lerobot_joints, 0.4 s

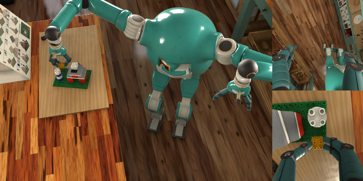R joints -46 78 77 107 96 -93 78, 267 -601 871, 0 -3 -100, 17 -98 3, 25, tips 0 -21 145, 12 21 146, -12 21 146. L joints 105 95 -33 121 -58 115 -27, 371 296 1032, 1 0 -100, 0 -100 0, 126, tips 0 75 145, 12 -74 147, -12 -74 147. Torso joints 348. Base. Camera 1152 112 2158, -53 -17 -83, -29 96 -1
{"right_j1.pos": -46.4, "right_j2.pos": 77.5, "right_j3.pos": 77.0, "right_j4.pos": 107.4, "right_j5.pos": 96.2, "right_j6.pos": -93.0, "right_j7.pos": 77.6, "right_grip.pos": 20, "right_thumb_x.pos": 0.0, "right_thumb_y.pos": -21.1, "right_thumb_z.pos": 144.6, "right_index_x.pos": 11.5, "right_index_y.pos": 21.3, "right_index_z.pos": 146.0, "right_middle_x.pos": -11.5, "right_middle_y.pos": 21.3, "right_middle_z.pos": 146.2, "left_j1.pos": 105.0, "left_j2.pos": 94.5, "left_j3.pos": -32.6, "left_j4.pos": 120.7, "left_j5.pos": -58.2, "left_j6.pos": 115.3, "left_j7.pos": -27.0, "left_grip.pos": 100, "left_thumb_x.pos": 0.0, "left_thumb_y.pos": 75.1, "left_thumb_z.pos": 145.4, "left_index_x.pos": 11.5, "left_index_y.pos": -74.0, "left_index_z.pos": 146.6, "left_middle_x.pos": -11.5, "left_middle_y.pos": -74.0, "left_middle_z.pos": 146.6, "t1.pos": 347.9, "forward.pos": 0.0, "left.pos": 0.0, "turn_left.pos": 0.0}

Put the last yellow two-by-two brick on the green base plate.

{"right_j1.pos": -46.0, "right_j2.pos": 77.2, "right_j3.pos": 74.2, "right_j4.pos": 108.0, "right_j5.pos": 95.1, "right_j6.pos": -90.4, "right_j7.pos": 77.8, "right_grip.pos": 8, "right_thumb_x.pos": 0.0, "right_thumb_y.pos": 5.3, "right_thumb_z.pos": 132.2, "right_index_x.pos": 11.5, "right_index_y.pos": -0.6, "right_index_z.pos": 138.1, "right_middle_x.pos": -11.5, "right_middle_y.pos": -0.6, "right_middle_z.pos": 138.2, "left_j1.pos": 105.0, "left_j2.pos": 94.6, "left_j3.pos": -32.6, "left_j4.pos": 120.7, "left_j5.pos": -58.2, "left_j6.pos": 115.3, "left_j7.pos": -27.0, "left_grip.pos": 100, "left_thumb_x.pos": 0.0, "left_thumb_y.pos": 75.1, "left_thumb_z.pos": 145.4, "left_index_x.pos": 11.5, "left_index_y.pos": -74.0, "left_index_z.pos": 146.6, "left_middle_x.pos": -11.5, "left_middle_y.pos": -74.0, "left_middle_z.pos": 146.6, "t1.pos": 347.9, "forward.pos": 0.1, "left.pos": 0.1, "turn_left.pos": 0.0}
